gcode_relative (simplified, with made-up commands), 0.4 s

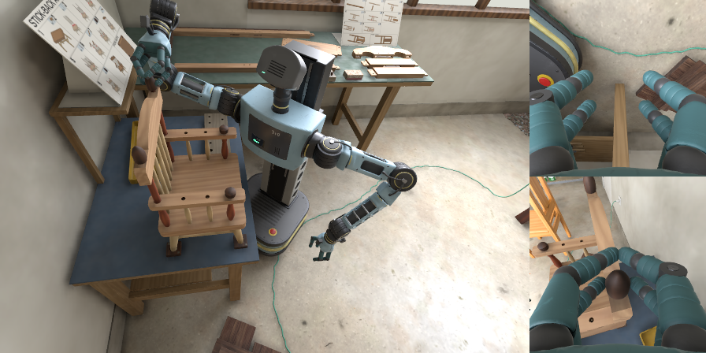R 409 -243 1172, 77 43 -47, 49 -87 0, 0, tips 19 -5 130, 19 8 131, -19 21 131, -19 -20 131. L 197 380 444, 15 -15 -98, 71 71 0, 50, tips 19 33 131, 19 -33 131, -19 -33 131, -19 33 131. Base. Camera 807 381 1595, -56 -30 -77, -56 82 9

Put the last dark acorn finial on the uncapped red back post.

T1 G91 G1 X0.3 Y0.4 Z-6.6
T2 G91 G1 X0.0 Y0.0 Z0.0 A0.0 B0.0 C0.0 S49.5
